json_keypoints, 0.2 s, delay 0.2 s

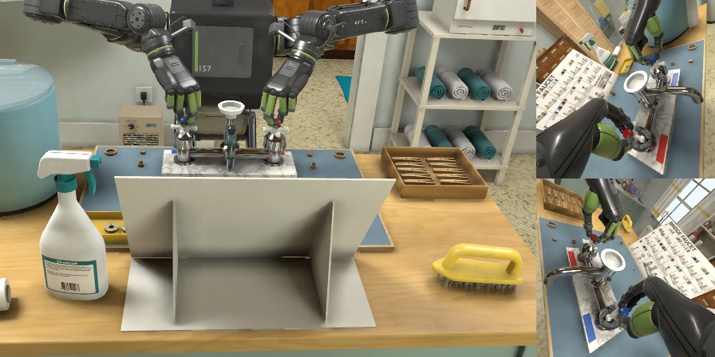R 489 -97 141, 0 0 -100, 77 64 0, 8, tips 16 36 123, 24 59 125, 5 60 125, -10 43 56, -22 42 51. L 490 108 141, 1 0 -100, -73 69 -1, 9, tips 16 -35 124, 24 -58 125, 6 -60 125, -10 -43 56, -22 -42 51. Base. Camera 1774 -72 744, -86 11 -50, 9 99 7
{"right": {"points": [488.9, -97.4, 261.2, 478.4, -106.3, 141.1, 500.2, -88.1, 141.2], "thumb": [16.3, 36.4, 123.4], "index": [23.6, 59.1, 124.7], "middle": [5.5, 60.4, 124.9], "ring": [-10.1, 43.2, 55.9], "little": [-21.9, 41.7, 50.6]}, "left": {"points": [488.9, 108.7, 260.9, 479.1, 118.2, 140.8, 500.2, 98.2, 141.0], "thumb": [15.5, -34.9, 123.5], "index": [24.2, -57.8, 125.3], "middle": [6.0, -60.3, 124.7], "ring": [-10.2, -43.1, 56.0], "little": [-21.9, -41.8, 50.7]}, "base": [0.0, 0.0, 0.000]}

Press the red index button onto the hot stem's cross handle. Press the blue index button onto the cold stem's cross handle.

{"right": {"points": [488.8, -97.3, 260.2, 481.3, -103.7, 140.2, 496.7, -90.9, 140.2], "thumb": [16.2, 41.4, 121.8], "index": [23.1, 57.0, 124.2], "middle": [5.5, 57.0, 123.9], "ring": [-10.2, 43.5, 55.8], "little": [-21.5, 41.7, 50.5]}, "left": {"points": [489.0, 109.0, 261.0, 482.3, 115.3, 140.9, 496.8, 101.6, 141.1], "thumb": [17.5, -51.9, 117.5], "index": [21.7, -49.6, 122.5], "middle": [5.7, -51.9, 121.4], "ring": [-10.4, -43.0, 55.9], "little": [-21.5, -41.8, 50.6]}}
